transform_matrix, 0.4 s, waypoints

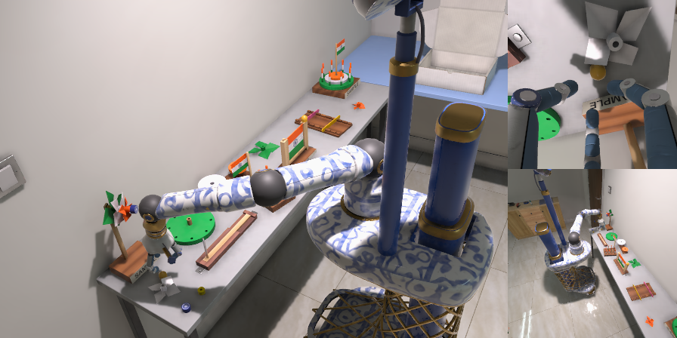R 546 431 66, 21 -4 -98, 78 61 14, 42, tips 0 -29 147, 25 15 147, -25 14 147. Base. Camera -331 1031 1106, 50 -64 -59, -83 -55 -11
matrix: -0.595 0.777 0.207 0.546 0.788 0.615 -0.042 0.431 -0.159 0.138 -0.978 0.066; gripper: 0.042; thumb: 0.000 -0.029 0.147; index: 0.025 0.015 0.147; middle: -0.025 0.014 0.147
base: 0.000 0.000 0.000

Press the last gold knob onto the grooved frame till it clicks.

matrix: -0.606 0.764 0.221 0.553 0.775 0.630 -0.052 0.440 -0.179 0.140 -0.974 0.037; gripper: 0.041; thumb: 0.000 -0.028 0.147
